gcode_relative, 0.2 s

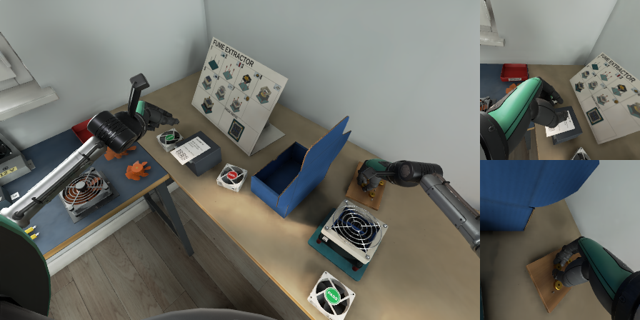R 609 -253 28, 0 0 -100, 97 26 0, 10, tips 15 34 124, 23 57 125, 7 61 125, -10 40 62, -21 40 55. L 524 334 247, 65 -41 -64, -54 -84 0, 8, tips 15 -31 124, 15 -63 125, 7 -44 74, -10 -40 66, -21 -39 60. Base. Head 15 48. Camera 82 20 651, 64 17 -75, 26 -97 0

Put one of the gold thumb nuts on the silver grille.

T1 G91 G1 X0.0 Y0.0 Z10.7 A0.0 B0.0 C0.0 S0.0
T1 M100 (ring) 0.1 0.0 -1.9
T1 M100 (little) -0.5 -0.2 -1.6
T2 G91 G1 X0.0 Y0.0 Z0.0 A0.0 B0.0 C0.0 S7.8
